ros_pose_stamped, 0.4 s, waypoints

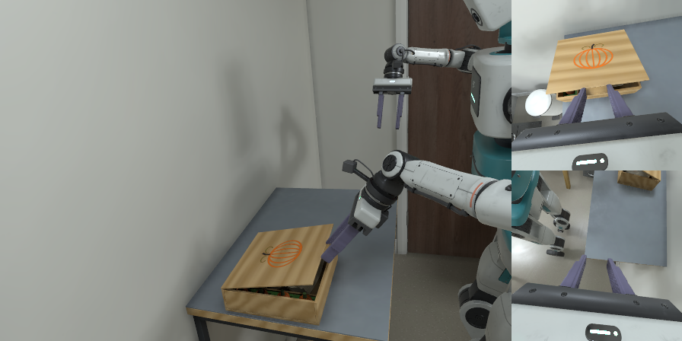R 382 -284 241, 7 43 -90, 100 1 8, 50. L 452 343 115, 61 3 -79, 6 -100 0, 50. Base. Camera 244 1075 609, 43 -84 -34, -90 -40 -14
right_pose: {position: {x: 0.3822, y: -0.2842, z: 0.2414}, orientation: {x: -0.679, y: -0.700, z: -0.182, w: 0.129}}
right_gripper: {position: 0.0501}
left_pose: {position: {x: 0.4518, y: 0.3433, z: 0.1149}, orientation: {x: -0.947, y: -0.026, z: -0.321, w: 0.009}}
left_gripper: {position: 0.0500}
base: {forward: 0.0000, left: 0.0000, turn_left: 0.000}

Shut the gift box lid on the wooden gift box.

right_pose: {position: {x: 0.3823, y: -0.2843, z: 0.2412}, orientation: {x: -0.679, y: -0.700, z: -0.182, w: 0.128}}
left_pose: {position: {x: 0.4478, y: 0.3434, z: 0.0938}, orientation: {x: -0.936, y: -0.026, z: -0.352, w: 0.010}}
left_gripper: {position: 0.0470}
base: {forward: 0.0001, left: 0.0000, turn_left: 0.000}
